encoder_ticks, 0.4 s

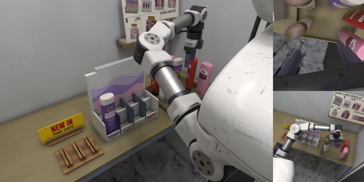R joints 14 112 90 76 68 95 -104, 579 -474 277, 0 -1 -100, 22 -98 0, 82. Torso joints 688. Base. Camera 181 352 701, 56 -61 -57, -74 -68 0
2206,3326,3072,2917,2823,3126,867,82,688,0,0,2048

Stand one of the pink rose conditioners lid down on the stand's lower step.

2403,3328,3167,2699,2806,3126,427,82,688,0,0,2048
